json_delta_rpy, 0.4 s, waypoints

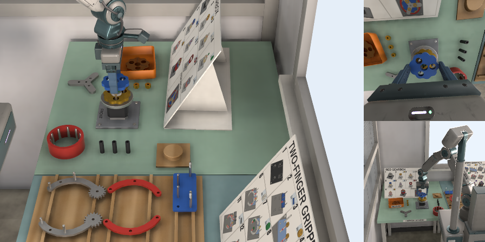R 430 328 122, 1 1 -100, 1 -100 -1, 74. Base. Camera 631 -1023 1104, -1 77 -64, 100 1 0

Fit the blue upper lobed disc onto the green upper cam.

{"arm": {"position": {"x": -0.2, "y": 0.0, "z": -8.6}, "grip": 0.59}, "base": {"forward": 0.0, "left": 0.1, "turn_left": 0.0}}
